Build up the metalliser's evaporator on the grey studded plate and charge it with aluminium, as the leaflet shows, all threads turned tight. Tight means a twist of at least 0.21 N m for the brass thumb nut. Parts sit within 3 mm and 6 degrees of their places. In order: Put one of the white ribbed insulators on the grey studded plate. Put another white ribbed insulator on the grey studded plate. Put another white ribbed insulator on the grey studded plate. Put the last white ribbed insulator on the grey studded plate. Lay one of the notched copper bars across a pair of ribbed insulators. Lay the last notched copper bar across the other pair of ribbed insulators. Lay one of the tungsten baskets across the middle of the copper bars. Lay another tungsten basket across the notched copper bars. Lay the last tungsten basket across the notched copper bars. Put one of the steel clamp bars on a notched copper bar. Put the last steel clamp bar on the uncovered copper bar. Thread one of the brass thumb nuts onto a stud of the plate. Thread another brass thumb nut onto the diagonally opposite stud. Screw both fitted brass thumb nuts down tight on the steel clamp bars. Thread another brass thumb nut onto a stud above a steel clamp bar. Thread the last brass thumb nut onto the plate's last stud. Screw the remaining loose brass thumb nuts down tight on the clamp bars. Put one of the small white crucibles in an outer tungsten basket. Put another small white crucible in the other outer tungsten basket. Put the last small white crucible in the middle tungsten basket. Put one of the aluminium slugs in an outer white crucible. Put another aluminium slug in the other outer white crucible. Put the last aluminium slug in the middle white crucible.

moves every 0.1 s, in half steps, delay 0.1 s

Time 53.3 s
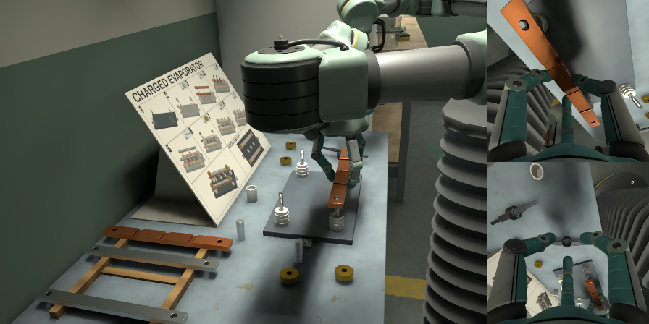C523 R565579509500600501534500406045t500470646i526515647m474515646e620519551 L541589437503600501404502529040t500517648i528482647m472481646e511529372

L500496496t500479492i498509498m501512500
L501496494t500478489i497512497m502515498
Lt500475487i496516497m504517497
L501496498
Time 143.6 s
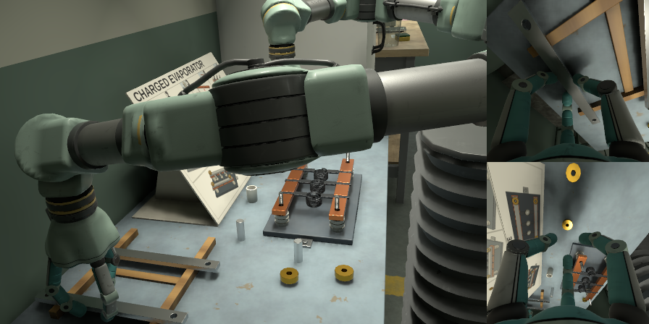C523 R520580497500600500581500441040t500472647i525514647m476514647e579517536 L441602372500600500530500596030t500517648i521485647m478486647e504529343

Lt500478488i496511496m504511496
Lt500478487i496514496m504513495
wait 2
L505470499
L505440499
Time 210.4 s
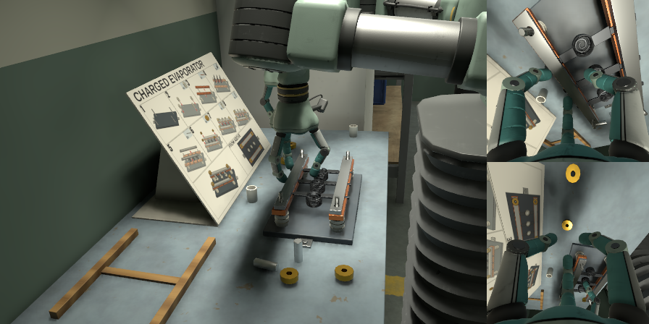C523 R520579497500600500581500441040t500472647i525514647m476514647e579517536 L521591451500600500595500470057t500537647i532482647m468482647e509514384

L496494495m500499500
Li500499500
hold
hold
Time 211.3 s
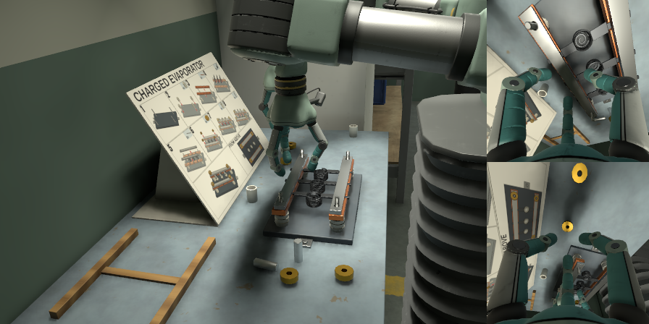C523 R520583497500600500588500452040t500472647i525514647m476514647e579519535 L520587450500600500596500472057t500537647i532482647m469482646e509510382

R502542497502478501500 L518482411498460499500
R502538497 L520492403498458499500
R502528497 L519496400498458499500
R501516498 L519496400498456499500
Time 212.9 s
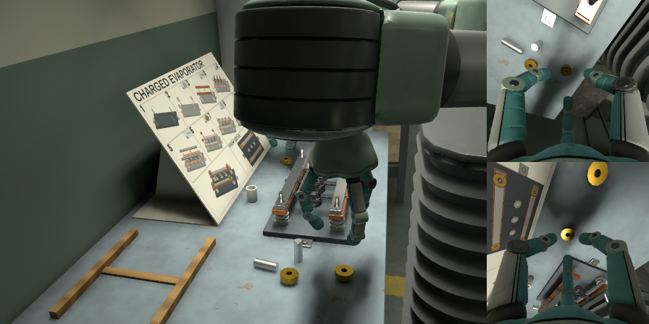C523 R520593497500600500594500467040t500472647i525514647m476514647e578524535 L532587386503600498576499565057t500537647i532482647m469482646e511514321

L502532497500500500500
hold
L503506499
hold
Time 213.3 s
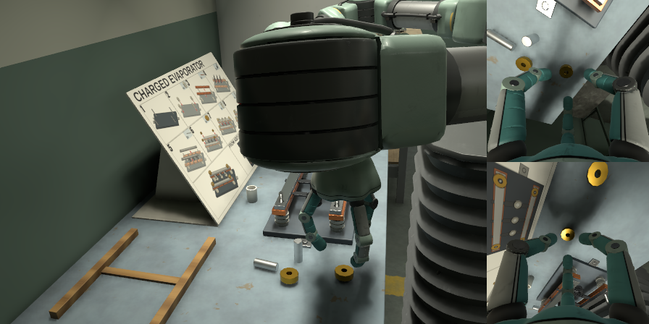C523 R519593497500600500594500467040t500472647i525514647m476514647e578524535 L532593385503600498575499566057t500537647i532482647m469482646e511518320

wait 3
L502498501
hold
L502498501
hold
hold
R501516498
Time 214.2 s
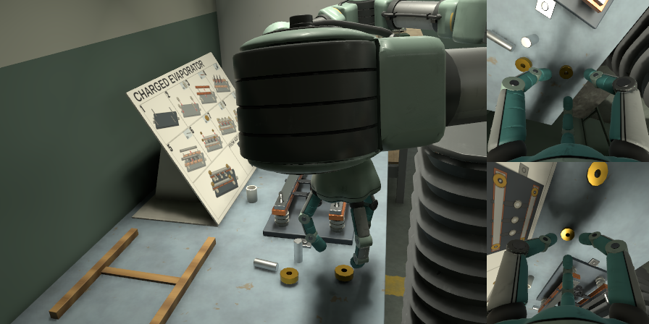C523 R520593497500600500594500467040t500472647i525514647m476514647e578524535 L532593385503600498576499565057t500537647i532482647m469482646e511518320

R500534500
R502548501
R502546501
R503538499499500502500
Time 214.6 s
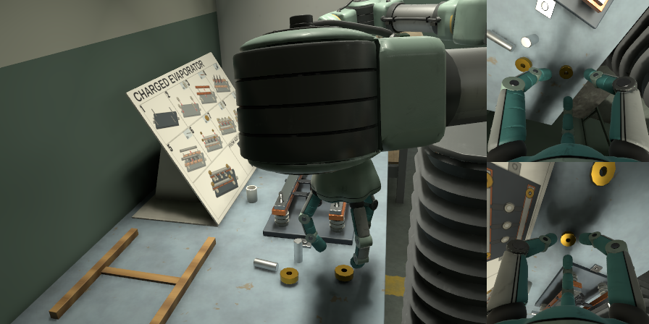C523 R519599497500600500594500467040t500472647i525514647m476514647e577527535 L532593385503600498576499565057t500537647i532482647m469482646e511518320

R501528498
hold
R503504499
hold
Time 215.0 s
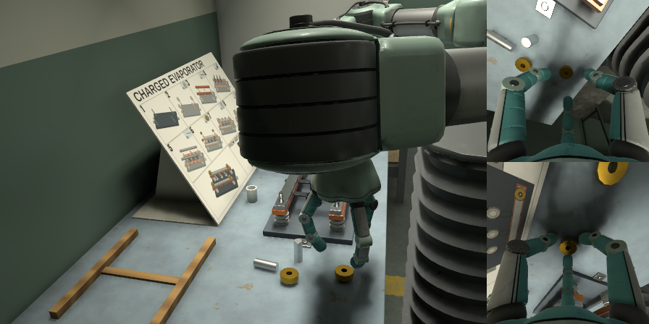C523 R519604497500600500594500467040t500472647i525514647m476514647e577531535 L532593385503600498576499565057t500537647i532482647m469482646e511518320

hold
Rt500506500i496497500m504498500
hold
Ri496497500m504498500
Rt500505500i495498500m504498500
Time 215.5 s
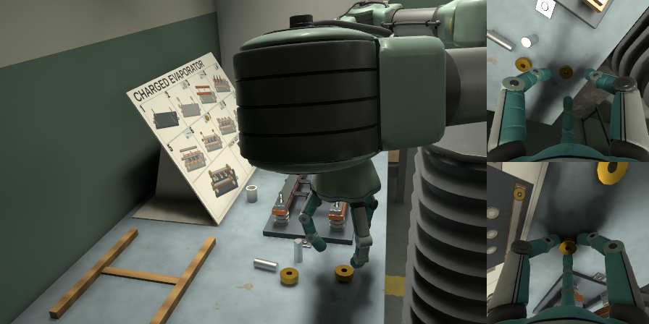C523 R519604497500600500594500467032t500477647i522512647m479512647e578531535 L532593385503600498576499565057t500537647i532482647m469482646e511518320

Ri495498500m504498500
Rt500507498i492496497m508495497
Rt500513494i485491492m515491492
Rt500512494
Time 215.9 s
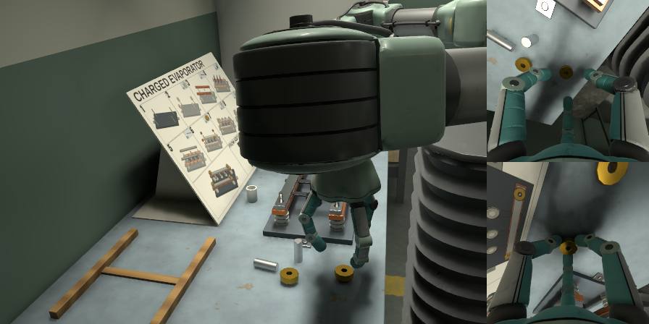C523 R519604497500600500594500467025t500481647i518511647m482510646e578531535 L532593385503600498576499565057t500537647i532482647m469482646e511518320

Rt500509495i489493494m512494494
Rt500509496
Rt500510496i488492494m513493494
Rt500512495i485491492m515491492
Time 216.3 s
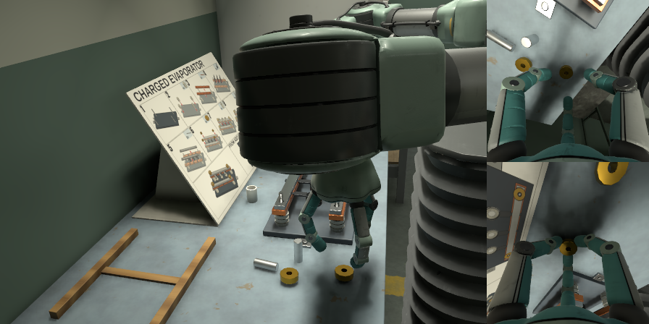C523 R519604497500600500594500467023t500481646i517510646m483510646e578531535 L532593385503600498576499565057t500537647i532482647m469482646e511518320

Rt500512494
hold
R501484498t500511495i486491493m514492493
R501460498
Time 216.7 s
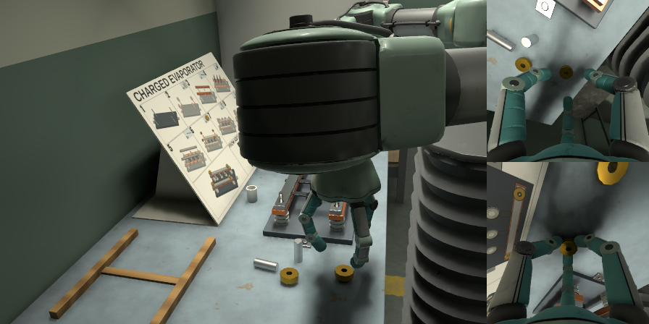C523 R519604497500600500594500467023t500482646i517510646m483510646e578531535 L532593385503600498576499565057t500537647i532482647m469482646e511518320

R501430498500498500500t500511495i485491492m515492492
R503408499500496500500
R504402498500486500500
R504412493500474500500
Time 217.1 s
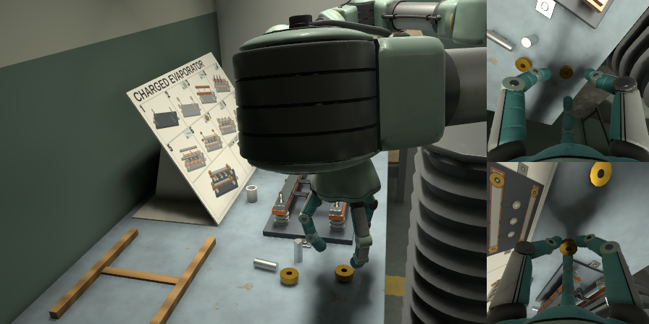C523 R519593497499600500595501468023t500482646i517510646m483510646e578525535 L532593385503600498576499565057t500537647i532482647m469482646e511518320

R506426485501462498500
R511440474501458498500
R514452460501456498500
R519466448500458500500
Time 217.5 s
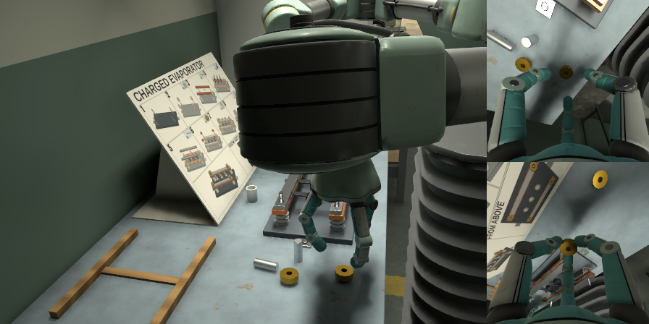C523 R520580494500600500600500490023t500482646i517510646m483510646e578516535 L532593385503600498576499565057t500537647i532482647m469482646e511518320

R521478440500458500500
R522488439498458499500
R521494436498456499500
R521498436498456499500
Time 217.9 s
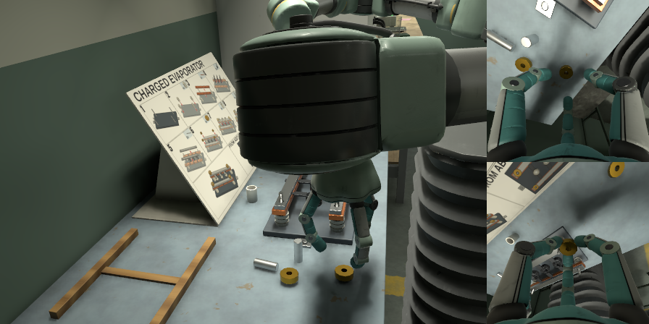C523 R524577484500600500599500516023t500482646i517510646m483510646e576513532 L532593385503600498576499565057t500537647i532482647m469482646e511518320

R522502439500460500500
R520508442500464500500
R517512455500474500500
R513518470
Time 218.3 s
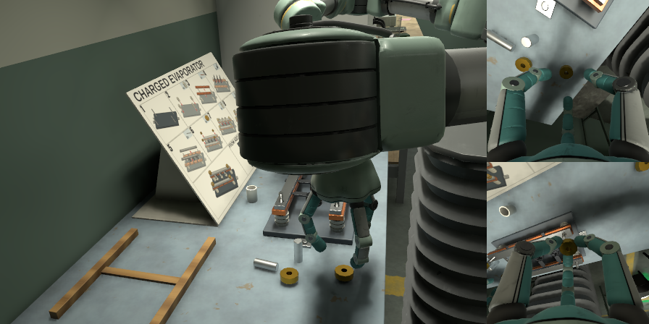C523 R527578472500600500591500542023t500482646i517510646m483510646e570513528 L532593385503600498576499565057t500537647i532482647m469482646e511518320

R507514488
R505510496
hold
hold
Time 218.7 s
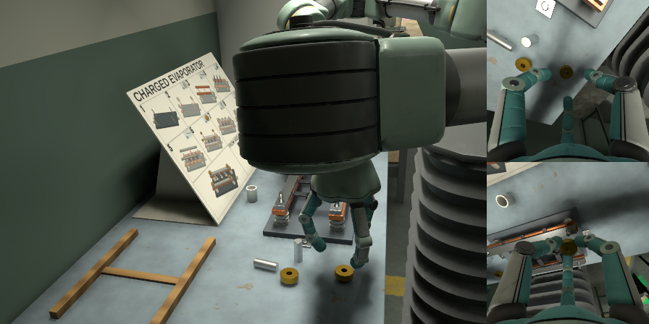C523 R528580471500600500590500543023t500482646i517510646m483510646e569514527 L532593385503600498576499565057t500537647i532482647m469482646e511518320

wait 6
R500498500
R498502503502498501500
R495506504i486490492
R495508504
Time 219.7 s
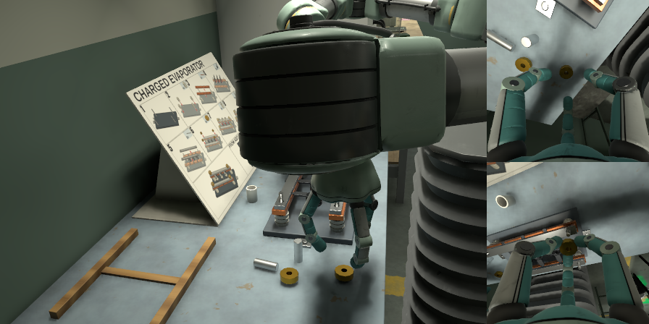C523 R528581471500600500590500543023t500482646i517510646m483510646e569514527 L532593385503600498576499565057t500537647i532482647m469482646e511518320

R496508502
R498510503
R501510503
R502512501
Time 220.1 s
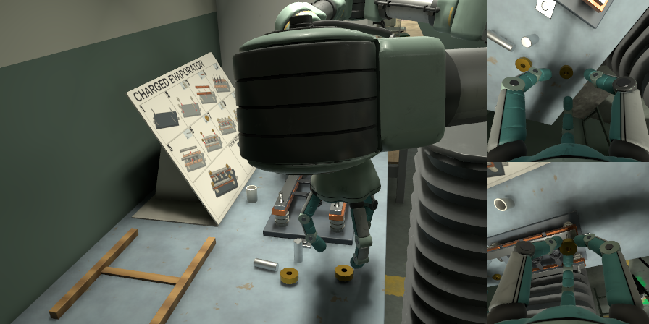C523 R527583472500600501590499544023t500482646i518509646m483510646e568515527 L532593385503600498576499565057t500537647i532482647m469482646e511518320

R503512499
R503512499
R503510499
R503510499
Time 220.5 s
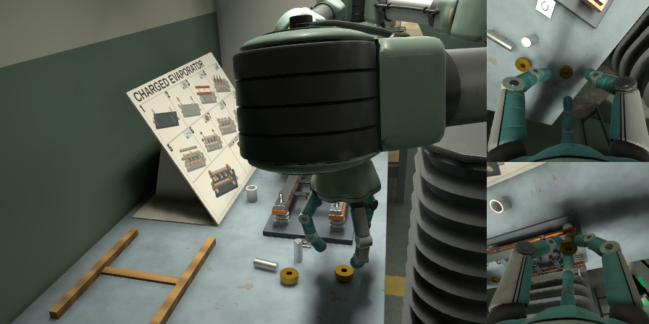C523 R527585472500600501590500544023t500482646i518509646m483510646e568517527 L532593385503600498576499565057t500537647i532482647m469482646e511518320

R503512499
R503512499
R502512501
R502508501i484491492m514491493
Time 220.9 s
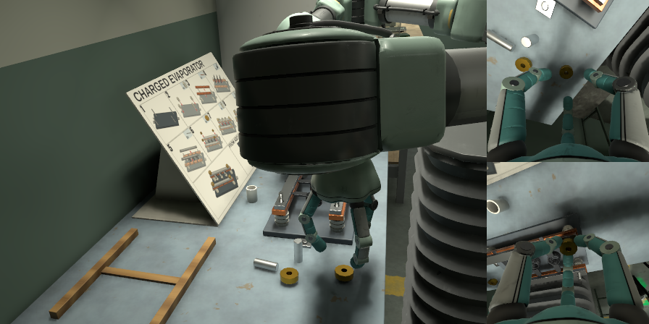C523 R527588472500600501590500544023t500482646i518509646m483510646e568518527 L532593385503600498576499565057t500537647i532482647m469482646e511518320

hold
hold
L500516500t500494500i495503500m504502500
L498532499
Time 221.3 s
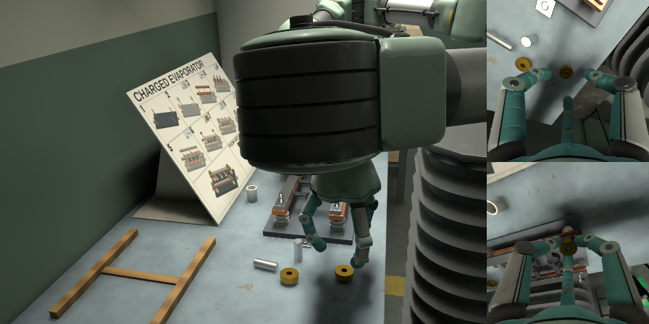C523 R527589472500600501590500544023t500481646i517509646m483510646e568519527 L532593385503600498576499565057t500537647i532482647m469482646e511518320

L498546499t500494500m504502500
L500546500t500496500i495503500m504502501
L502538501t500497500m504502500
L502528501t500494498i492504498m507504498
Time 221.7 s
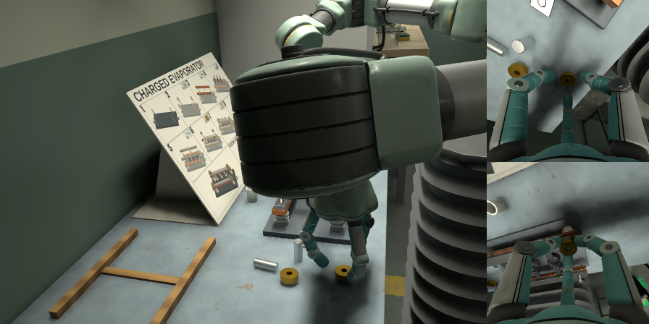C523 R527589472500600501590500544023t500481646i517509646m483510646e568519527 L531601384503600498576499565044t500529647i526485647m473484647e510523321

L502514501t500499500i499501500m502501500
hold
hold
Lt500501500
hold
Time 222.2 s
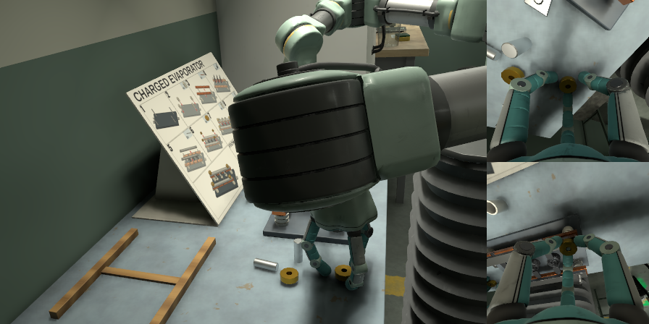C523 R527589472500600501590500544023t500481646i517509646m483510646e568519527 L531604384503600498576499565039t500528647i524487647m476486647e510526321

Lt500495500i496502500m504502500
Li495502500m505503500
Lt500495500i495502500
Lt500495500i495503500m505503500
Lt500496499i495503498m505503498
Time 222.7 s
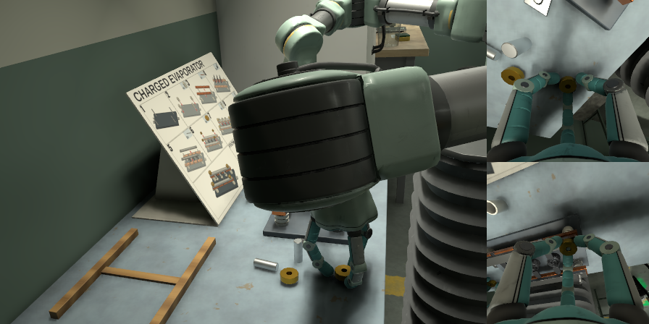C523 R527589472500600501590500544023t500481646i517509646m483510646e568519527 L531604384503600498576499565029t500523647i519488647m480488647e510526321

Lt500488495i485509493m515509493
Lt500486493i483510490m518511490
Lt500487494i485509491m516509491
Lt500488495i486508492m515508492
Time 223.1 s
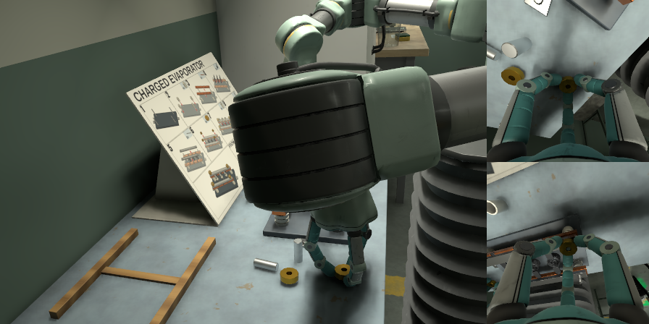C523 R527589472500600501590500544023t500481646i517509646m483510646e568519527 L531604384503600498576499565023t500519646i516490646m483490646e510526321

hold
Li485509492m516509491
hold
L503492499
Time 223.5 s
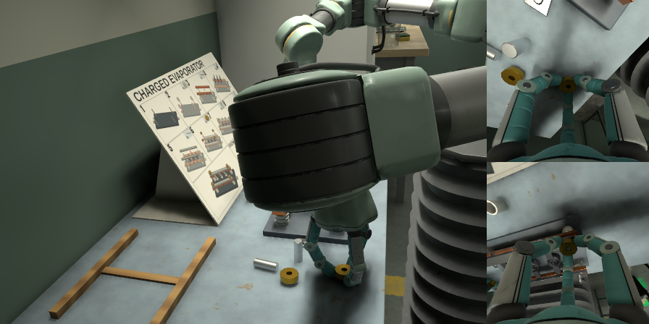C523 R527589472500600501590500544023t500481646i517509646m483510646e568519527 L531604384503600498576499565023t500519646i516491646m483490646e510526321

L503472499m515508492
L502446501i486508492
L500418500500498500500
L502404501500492500500
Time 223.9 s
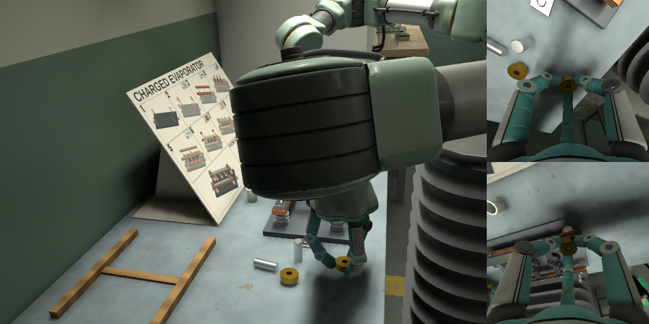C523 R527589472500600501590500544023t500481646i517509646m483510646e568519527 L531597384502600498575499566023t500519646i516491646m483490646e511521320

L502406504500480500500
L506418510500468500500
Ri485492492m514490493 L507432523500460500500t500486494i484509492m517509491
L508444537500458500500
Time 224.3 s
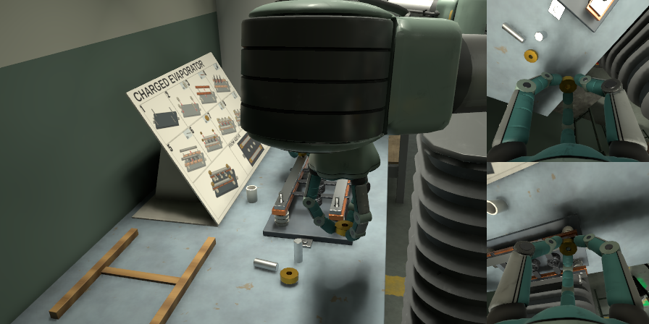C523 R527589472500600501590500544023t500481646i517509646m483510646e568519527 L531583385503600499566499575023t500519646i516491646m483490646e512514319

L512460551500458500500
L513474561500458500500t500487494m516509491
L514488566500456500500
L513494568500456500500t500489494i485509492m514509492
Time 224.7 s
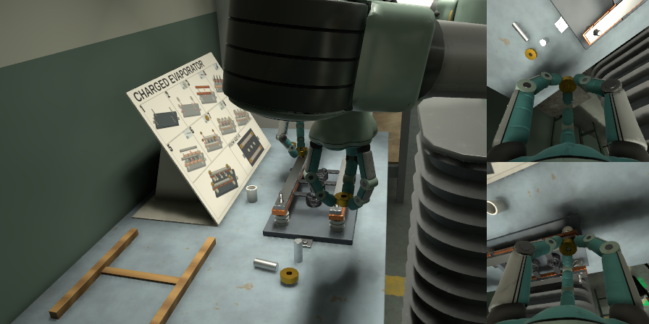C523 R527589472500600501590500544023t500481646i517510646m482509646e568519527 L533577394503600499545499589022t500519646i517490646m483490646e510510327

L513498568500456500500t500489495
L514500566500458500500m514509493
L514506564502462501500t500488495m515509492
Ri486491492m514492492 L511510555502468501500t500487494i484509491m516509491
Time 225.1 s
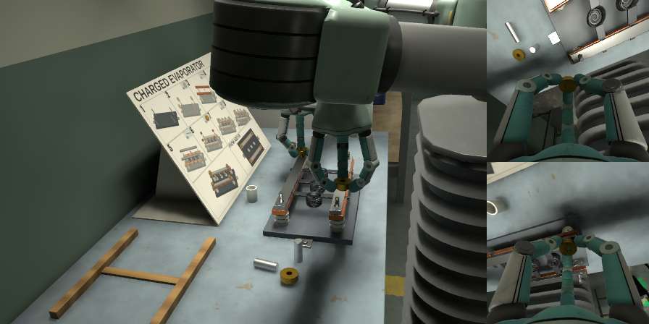C523 R527589472500600500590500544023t500481646i517510646m482509646e568519527 L535577407503600500519500598023t500519646i517490646m483490646e506512341

L508514537
L507516520
L503512506
Rt500513494i485490491m516491491
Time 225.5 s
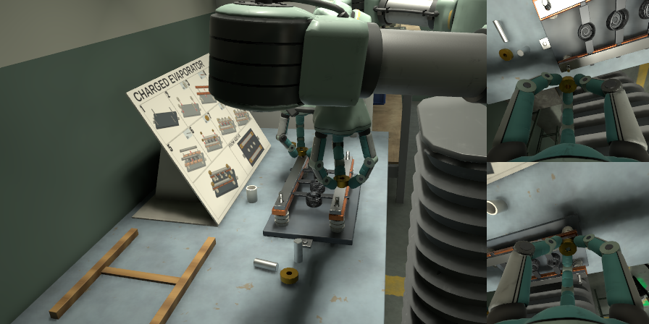C523 R527589472500600500590500544023t500481646i517510646m482509646e568519527 L536580413503600500508499600022t500519646i517490646m483490646e505515350

Rt500514494i484490491m517491491
hold
L503498499500498500500
hold
hold
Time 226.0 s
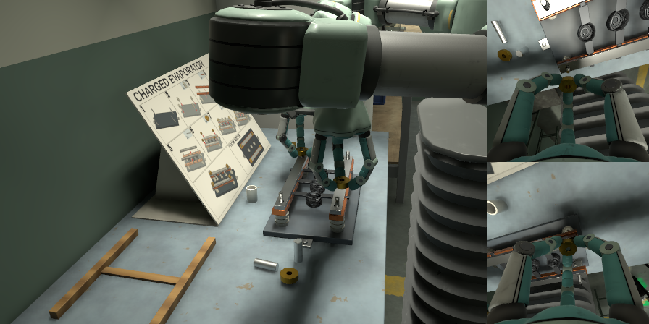C523 R527589472500600500590500544023t500481646i517509645m483509645e568519527 L536580413503600501507499600022t500519646i517490646m483490646e504516350

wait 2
Rt500513494i485490492m516491492 L500500500
L498502503
L495504504
L494506506
